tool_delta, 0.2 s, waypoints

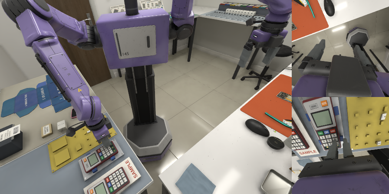R -210 517 299, 0 100 -1, -58 1 82, 20. L 425 301 508, 0 100 0, -99 0 -11, 94. Base. Camera 559, -5 67 74, 100 7 0

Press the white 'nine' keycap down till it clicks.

R500501521499500500501 L496499501500500500500 B500500500
